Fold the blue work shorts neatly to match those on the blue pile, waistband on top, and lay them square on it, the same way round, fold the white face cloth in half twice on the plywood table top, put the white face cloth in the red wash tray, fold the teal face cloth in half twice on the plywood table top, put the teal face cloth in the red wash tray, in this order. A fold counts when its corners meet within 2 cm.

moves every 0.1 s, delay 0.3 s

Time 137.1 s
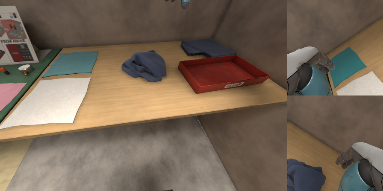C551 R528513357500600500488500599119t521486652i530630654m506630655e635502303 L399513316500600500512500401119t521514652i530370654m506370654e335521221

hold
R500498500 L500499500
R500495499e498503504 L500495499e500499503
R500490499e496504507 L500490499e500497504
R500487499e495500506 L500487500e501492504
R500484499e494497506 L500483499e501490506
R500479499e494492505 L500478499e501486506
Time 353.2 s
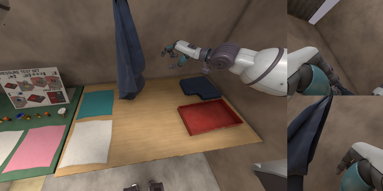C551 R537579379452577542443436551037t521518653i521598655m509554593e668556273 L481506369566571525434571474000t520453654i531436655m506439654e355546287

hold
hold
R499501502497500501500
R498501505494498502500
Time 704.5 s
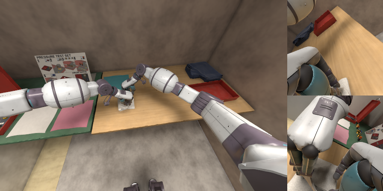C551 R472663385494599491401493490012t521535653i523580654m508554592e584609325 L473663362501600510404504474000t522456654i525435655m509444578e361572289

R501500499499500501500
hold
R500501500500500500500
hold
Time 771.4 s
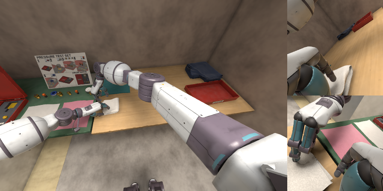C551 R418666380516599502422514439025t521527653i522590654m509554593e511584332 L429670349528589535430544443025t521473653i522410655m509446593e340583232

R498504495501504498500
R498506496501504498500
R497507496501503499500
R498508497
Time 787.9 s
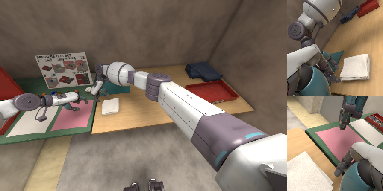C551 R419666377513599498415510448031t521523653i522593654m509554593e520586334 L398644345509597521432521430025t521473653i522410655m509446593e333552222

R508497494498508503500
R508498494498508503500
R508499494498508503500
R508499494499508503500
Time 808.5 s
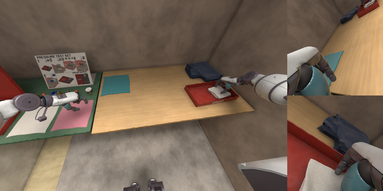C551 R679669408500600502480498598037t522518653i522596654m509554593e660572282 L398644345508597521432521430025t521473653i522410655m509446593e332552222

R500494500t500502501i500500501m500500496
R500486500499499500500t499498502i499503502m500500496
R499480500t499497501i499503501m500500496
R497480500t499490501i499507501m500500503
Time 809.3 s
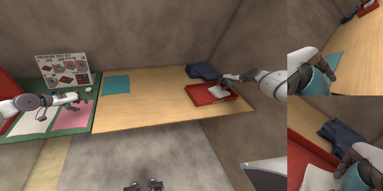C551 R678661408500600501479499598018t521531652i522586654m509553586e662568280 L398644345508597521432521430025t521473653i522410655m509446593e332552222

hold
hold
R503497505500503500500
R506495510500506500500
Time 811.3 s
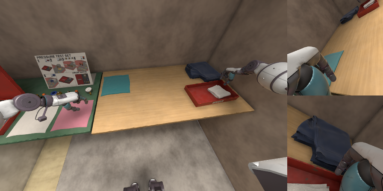C551 R684653419500600501502499600035t522520653i521597654m509554593e658567288 L398644345508597521432521430025t521473653i522410655m509446593e332552222

Rt500579444i510536478m500618491
Rt481551463i507514489m501569470
Rt486520485i504509492m501513490
Rt498499502i498493507m500494505
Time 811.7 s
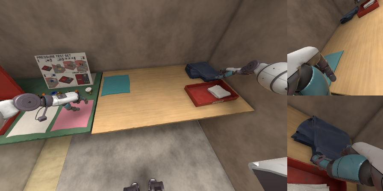C551 R684653419500600501503499600044t594591618i532664632m505647654e658567288 L398644345508597521432521430025t521473653i522410655m509446593e332552222

Rt498482512i490456529m499444525
Rt486466516i488415534m500392502
Rt471451509i494408519m502387457
Rt461450495i499432501m503431444
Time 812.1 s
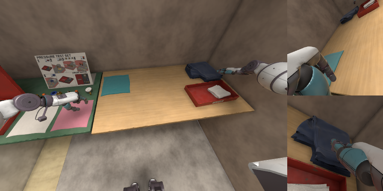C551 R684653419500600501503499600030t577623596i535668630m506678637e659567288 L398644345508597521432521430025t521473653i522410655m509446593e332552222

Rt471465493
Rt483480494i501487497
Rt492494496i501492498m500499493
Ri501496499m500500494
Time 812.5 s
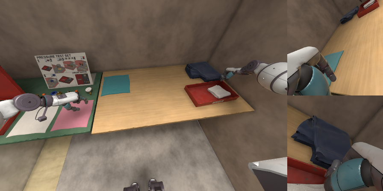C551 R684653419500600501503499600000t543568606i525568656m508556603e659567287 L398644345508597521432521430025t521473653i522410655m509446593e332552221

R500500500500501500500t498498498
R499500500500502500500i500497499
R499500500500504500500
R499500500501505501500i500499500
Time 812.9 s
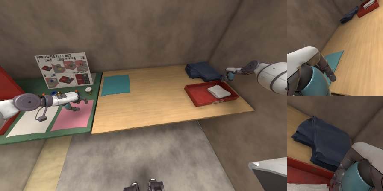C551 R684653419500600501503499600000t531555601i526562654m508554594e659567287 L398644345508597521432521430025t521473653i522410655m509446593e332552221

R499500500501506501500
R499501499500506501500
R499500500500507501500t500501500
R499500500500507501500
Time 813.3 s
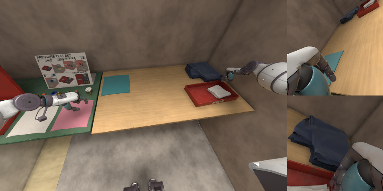C551 R684653419499600502509498600000t530554600i526560654m508554593e659566287 L398644345508597521432521430025t521473653i522410655m509446593e332552221

R499501500501507501500
R499501500501506501500i500499500
R499501500500506502500
R499500501500507502500i500499500
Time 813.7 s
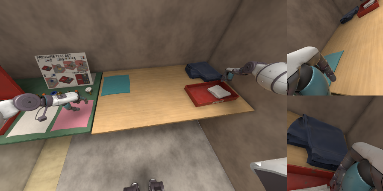C551 R683653419498600503519498598000t530555600i526560654m508554593e660565286 L398644345508597521432521430025t521473653i522410655m509446593e332552222

R499501501500507501500
R498501501500507501500
R498501500500507501500
R498501500501507501500e501495500
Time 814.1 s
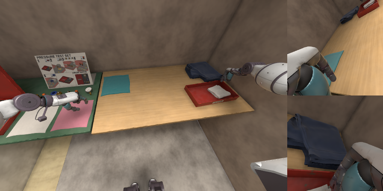C551 R683654419495600504528498596000t530555600i526560654m508554593e660565285 L398644345508597521432521430025t521473653i522410655m509446593e332552222

R499500501501506501500
R499500501500506501500
R498502500500507501500
R498502501500507501500
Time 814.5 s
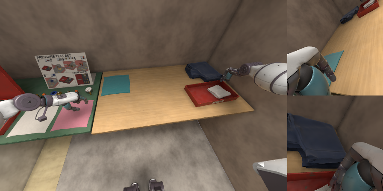C551 R682654420494600505538497592000t530555600i526559654m508554593e661564285 L398644345508597521432521430025t521473653i522410655m509446593e332552222

R499501501500507501500
R499501501501507501500
R499501501501507501500
R499501501500506501500
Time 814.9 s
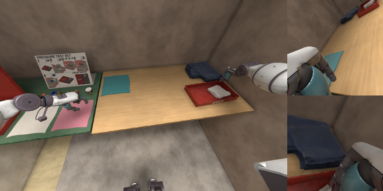C551 R681655420493600506547498588000t530555600i526559654m508554593e660563286 L398644345508597521432521430025t521473653i522410655m509446593e332552222

R498501501500506501500
R498501501500507501500
R498502501500507501500
R498502501500507501500
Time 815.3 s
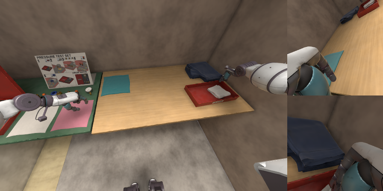C551 R681655420492599507555498583000t530555600i526559654m508554593e660564286 L398644345508597521432521430025t521473653i522410655m509446593e332552222

R499502500500507501500
R499501501501507501500
R499502501501506501500
R498503501500506501500
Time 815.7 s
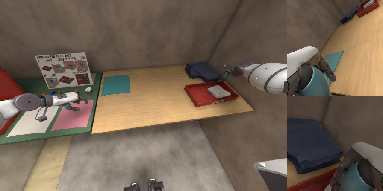C551 R680656421491599509564499577000t530555600i526559654m508554593e660564287 L398644345508597521432521430025t521473653i522410655m509446593e332552222

R499503501500507500500
R498503501500507500500
R498505501500507500500
R498506502501507500500
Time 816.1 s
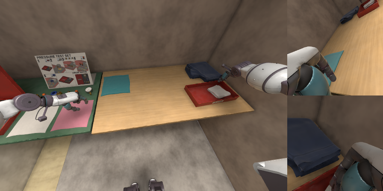C551 R679657421490599510571500570000t530555600i526559654m508554593e659565288 L398644345508597521432521430025t521473653i522410655m509446593e332552222

R498506502501506500500
R499505501500506500500
R499505501500506500500
R498506502500505500500
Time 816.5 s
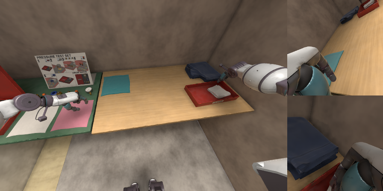C551 R678659422491599512578499563000t530555600i526559654m508554593e658566289 L398644345508597521432521430025t521473653i522410655m509446593e332552222

R498506502501505500500
R498505502501505500500
R499505501500505500500
R499505501500505501500
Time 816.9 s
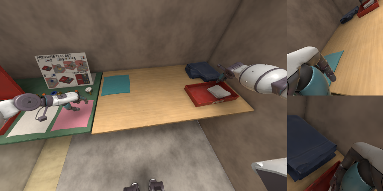C551 R678661423491599513583500556000t530555600i526559654m508554593e656568291 L398644345508597521432521430025t521473653i522410655m509446593e332552222

R499505502500505501500e496500506
R498505502501505500500
R498504502500504500500
R499504500500503500500 L500500500
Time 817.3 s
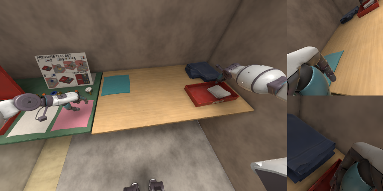C551 R677663423492599515587500550000t530555600i526559654m508554593e655569293 L398644345508597521432521430025t521473653i522410655m509446593e332552222

hold
hold
hold
hold
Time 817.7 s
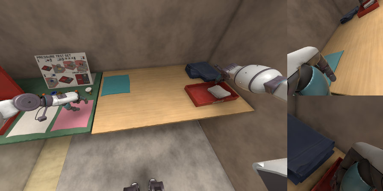C551 R677665423492598516589500545000t530555600i526559654m508554593e653569295 L398644345508597521432521430025t521473653i522410655m509446593e332552221

hold
R501501501
R501502502
R501503502
R501502502
R501502502
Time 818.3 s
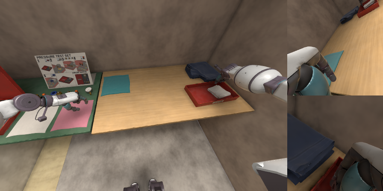C551 R677665424492598516589500545000t530555600i526559654m508554593e653570295 L398644345508597521432521430025t521473653i522410655m509446593e332552221

R501503502
R501503502
R500503502
R500502501
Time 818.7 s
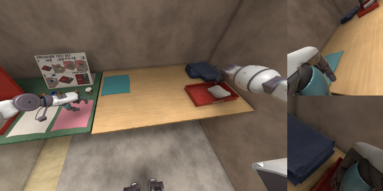C551 R677666424492598516589500545000t530555600i526559654m508554593e652570296 L398644345508597521432521430025t521473653i522410655m509446593e332552221

R501503501
R501503501
R500503500
R501503500
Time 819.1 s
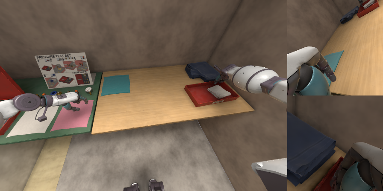C551 R678667425492598516589500545000t530555600i526559654m508554593e651571297 L398644345508597521432521430025t521473653i522410655m509446593e332552221

R501503500
R500503501
R500503501
R500503500
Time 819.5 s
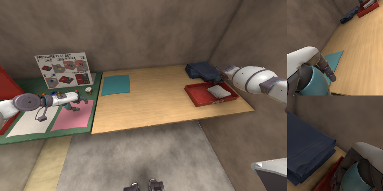C551 R678669425492598516589500545000t530555600i526559654m508554593e651572297 L398644345508597521432521430025t521473653i522410655m509446593e332552221

R500503500
R500503500
R500504500
R500504500
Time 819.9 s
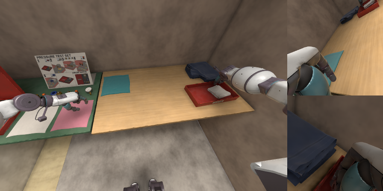C551 R678670425492598516589500545000t530555600i526559654m508554593e650573298 L398644345508597521432521430025t521473653i522410655m509446593e332552221

R500503500
R500503500
R500503500
R500504500
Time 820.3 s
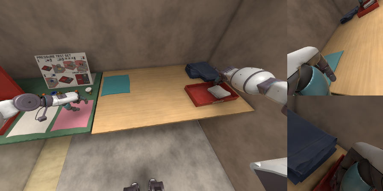C551 R678671425492598516589500545000t530555600i526559654m508554593e650573298 L398644345508597521432521430025t521473653i522410655m509446593e332552221

R500503500
R500502500
hold
hold
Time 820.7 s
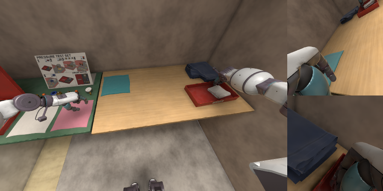C551 R678673425492598516589500545000t530555600i526559654m508554593e649574298 L398644345508597521432521430025t521473653i522410655m509446593e332552221

hold
R501501499499500500500
R501501497
R501501497
R501500497
R501500497
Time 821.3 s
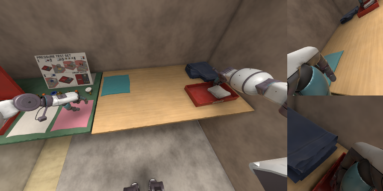C551 R678673425492599515589500545000t530555600i526559654m508554593e649575299 L398644345508597521432521430025t521473653i522410655m509446593e332552221

R501500497
R501500497
R501500497
R501500496
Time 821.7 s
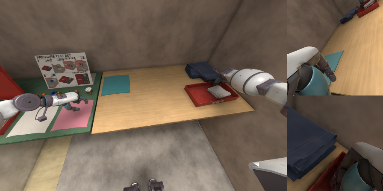C551 R679674424492599515589500545000t530555600i526559654m508554593e650574298 L398644345508597521432521430025t521473653i522410655m509446593e332552221

R501500496
R501500497
R501500497
R501500497
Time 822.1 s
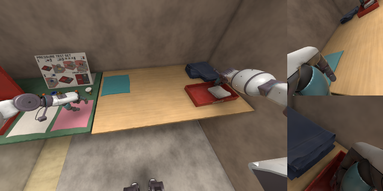C551 R679674423492599515589500545000t530555600i526559654m508554593e651574296 L398644345508597521432521430025t521473653i522410655m509446593e332552221

R502500497
R501501496
R501501496
R501500497
